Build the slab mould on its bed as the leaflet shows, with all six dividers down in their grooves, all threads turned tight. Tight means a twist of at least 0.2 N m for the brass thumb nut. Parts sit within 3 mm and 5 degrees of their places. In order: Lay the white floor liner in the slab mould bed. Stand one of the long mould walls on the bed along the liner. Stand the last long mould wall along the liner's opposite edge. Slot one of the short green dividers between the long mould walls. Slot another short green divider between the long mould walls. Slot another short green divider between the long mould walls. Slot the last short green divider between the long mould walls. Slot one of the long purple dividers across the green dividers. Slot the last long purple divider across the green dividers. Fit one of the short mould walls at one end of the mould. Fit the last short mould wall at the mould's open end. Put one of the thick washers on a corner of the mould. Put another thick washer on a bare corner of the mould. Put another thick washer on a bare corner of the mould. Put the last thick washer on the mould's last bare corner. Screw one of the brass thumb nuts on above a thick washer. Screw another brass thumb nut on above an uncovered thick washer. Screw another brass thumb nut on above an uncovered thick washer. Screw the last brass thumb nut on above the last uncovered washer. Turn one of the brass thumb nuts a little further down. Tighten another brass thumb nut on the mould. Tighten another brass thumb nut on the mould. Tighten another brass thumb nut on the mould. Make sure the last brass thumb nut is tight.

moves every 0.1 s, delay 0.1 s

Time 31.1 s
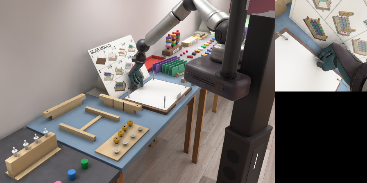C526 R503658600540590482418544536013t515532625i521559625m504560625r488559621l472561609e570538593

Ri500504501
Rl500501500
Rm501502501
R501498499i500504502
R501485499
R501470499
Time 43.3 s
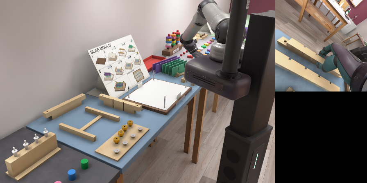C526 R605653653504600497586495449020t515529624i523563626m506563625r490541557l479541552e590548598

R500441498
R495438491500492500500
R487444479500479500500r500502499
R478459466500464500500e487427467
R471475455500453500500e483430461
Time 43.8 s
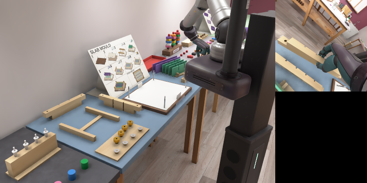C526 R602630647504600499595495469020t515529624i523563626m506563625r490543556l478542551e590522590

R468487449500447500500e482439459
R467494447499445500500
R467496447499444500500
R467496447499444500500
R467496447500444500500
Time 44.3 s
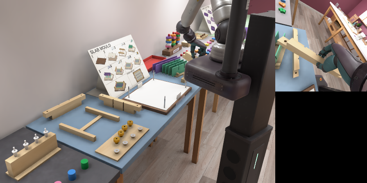C526 R586626623504600503582495557020t515529624i523563626m506563625r490543556l478542551e583498572

R468496447500445500500
R469497447499446500500e505480475
R469497449499447500500e520485484
R468497450499446500500e529490490
R468496450500445501500e532493493
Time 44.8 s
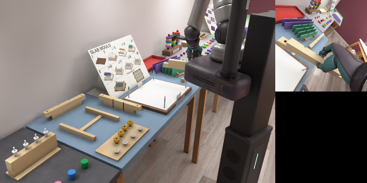C526 R574625603502600504521495598020t515529624i523563626m506563625r490543556l478542551e586489561

R467496449500444501500e534496495
R467496449500444502500e535498496
R466497450500443502500e535501498
R467499451500443501500e534505502
R470505455500448501500e529513513
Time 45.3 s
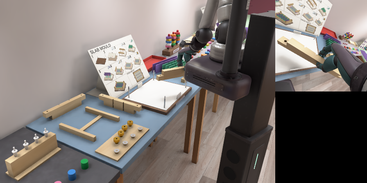C526 R558625577498600503433497574020t515529624i523563626m506563625r490543556l478542551e599488560

R478516467500461501500e520524528
R486521480500476502500e511529534
R493516493500489502500
hold
R500501500501499501500
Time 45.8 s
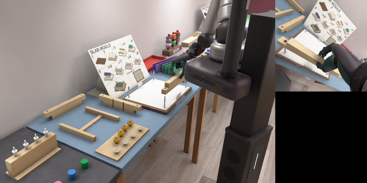C526 R553631570497600502414496552020t515529624i523563626m506563625r490543556l478542551e604497570

hold
hold
hold
hold
R500504500500500498500
R499509500500500496500
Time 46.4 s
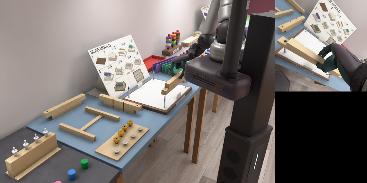C526 R553631570496600502414495551020t515529624i523563626m506563625r490543556l478542551e604497571

R499511500
R499511500
hold
R501503500
hold
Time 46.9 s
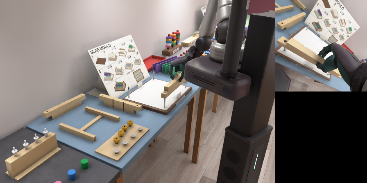C526 R553635570499600502414498551020t515529624i523563625m506563625r490543556l478542551e599501575

R501499499
hold
R501499499
R501503498
R501508498
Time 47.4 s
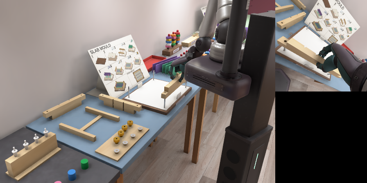C526 R553636570499600502414498551020t515529624i523563626m506563625r490543556l478542551e599501575

R501510498
R501509499
R501505499
hold
R500500500500500500500
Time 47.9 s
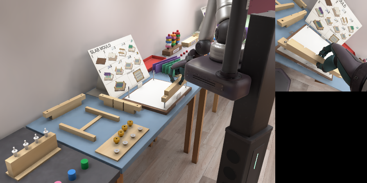C526 R553639570499600502414498551020t515529624i523563626m506563625r490543556l478542551e599506579

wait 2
R501499500
hold
R500499500
hold
R499499500499500500500
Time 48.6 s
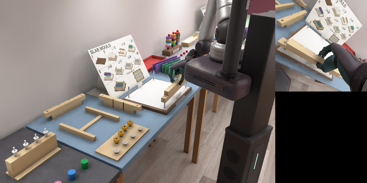C526 R553639570500600502414499551020t515529624i523563626m506563625r490543556l478542551e598505579

R500499499499500501500
R501499500
R501499500499500501500
R501499500
R501499499498500501500
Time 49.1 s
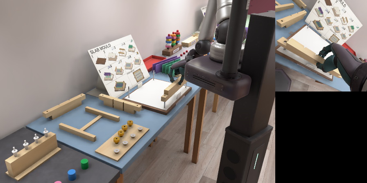C526 R552640571499600501414499551020t515528624i523563625m506563625r490543556l478542551e600506579

hold
hold
R501499499
hold
Rt501512496i500495498
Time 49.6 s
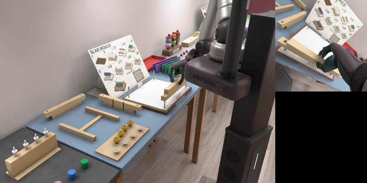C526 R553640571498600499414499551020t515528624i523563625m506563625r490543556l478542551e601506579

hold
hold
hold
R501508498
R501516498
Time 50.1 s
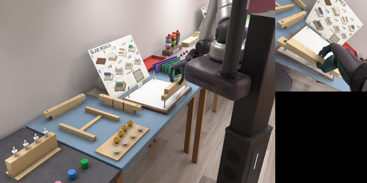C526 R553640571498600499414499551020t515529624i524563625m506563625r490543556l478542551e601506579

R501523498501500501500
R501523499
R501520498
R501514499501500500500
R501508498
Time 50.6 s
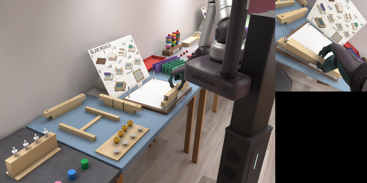C526 R553650570497600500414497551020t515529624i524563625m506563625r490543556l478542551e600519588

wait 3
Rt501506499i500497500m500497499
Rt500499500i500499500m500499500
Rt500498500i500502500m500502500
R501500499t500496500i500504500m500504500
Ri500504500m500504500
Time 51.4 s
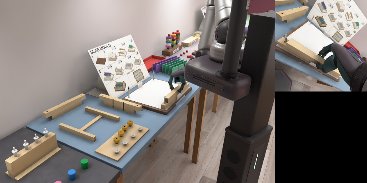C526 R553651570497600501414497551024t515526624i524565625m507565625r490543556l478542551e599520588

Ri500504500m500504500
R500500500m500503500r500499502l500499501
Ri500502500r500498506l500498505
Rr500498504l500498504
Rm500501500r500498507l501499506
